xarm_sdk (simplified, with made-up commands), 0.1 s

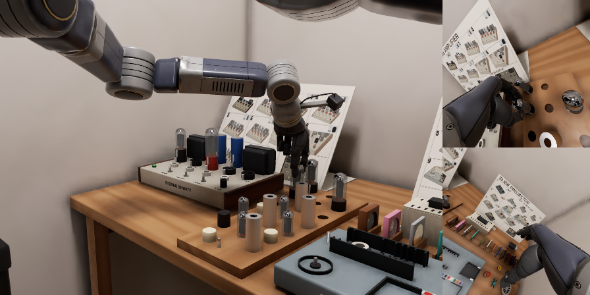R 481 -313 332, 0 0 -100, 100 0 0, 96, tips 15 -12 123, 21 106 124, 4 106 125, -13 107 122, -28 104 102. L 642 151 87, 0 0 -100, -93 -37 0, 22, tips 15 -27 124, 24 -65 125, 6 -64 125, -10 -41 64, -21 -39 58. Base. Camera -147 -355 342, 71 67 -22, 69 -73 0
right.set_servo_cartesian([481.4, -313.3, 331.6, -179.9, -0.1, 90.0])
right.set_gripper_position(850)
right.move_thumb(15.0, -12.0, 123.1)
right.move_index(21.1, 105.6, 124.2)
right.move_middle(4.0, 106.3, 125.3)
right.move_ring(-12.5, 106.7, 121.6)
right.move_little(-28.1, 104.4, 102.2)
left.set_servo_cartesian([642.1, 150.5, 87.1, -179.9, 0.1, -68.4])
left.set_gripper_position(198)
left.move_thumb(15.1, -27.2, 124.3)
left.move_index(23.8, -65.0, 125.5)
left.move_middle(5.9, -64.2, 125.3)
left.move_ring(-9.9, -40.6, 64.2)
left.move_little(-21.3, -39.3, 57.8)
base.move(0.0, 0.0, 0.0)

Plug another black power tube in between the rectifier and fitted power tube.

right.set_servo_cartesian([481.2, -313.2, 331.8, -179.9, -0.2, 90.0])
left.set_servo_cartesian([642.2, 150.6, 87.3, -179.9, 0.2, -68.4])
left.set_gripper_position(66)
left.move_thumb(16.1, -40.9, 120.5)
left.move_index(22.9, -57.5, 123.5)
left.move_middle(5.9, -57.7, 122.6)
left.move_ring(-9.9, -40.6, 61.3)
left.move_little(-20.5, -39.2, 56.6)
base.move(-0.1, 0.0, 0.0)
